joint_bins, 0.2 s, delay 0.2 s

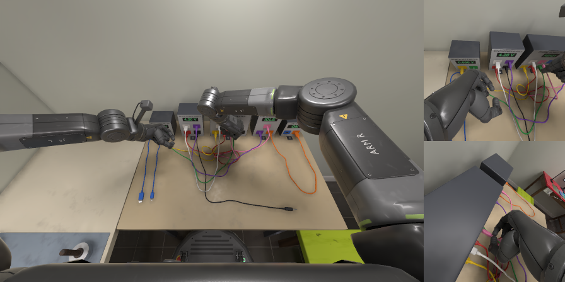R joints 91 7 -110 72 -101 99 -23, 521 -81 868, 8 7 -99, 1 -100 -7, 0, tips 17 37 107, 19 52 109, 7 45 63, -10 42 56, -22 42 51. L joints 104 58 -124 117 -111 31 -82, 442 147 913, -16 -66 -74, -92 -16 34, 8, tips 18 -30 107, 18 -64 108, 7 -43 74, -10 -40 66, -21 -39 59. Torso joints 300. Base. Head 0 50. Camera 87 2 1384, 61 0 -79, 0 -100 0

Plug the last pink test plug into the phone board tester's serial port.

128 127 128 126 128 128 127 0 128 128 128 128 128 128 128 128 128 128 128 128 128 128 128 128 128 128 128 128 128 128 21 128 128 128 128 128 128 128 128 128 128 128 128 128 128 128 128 128 128 128 128 128
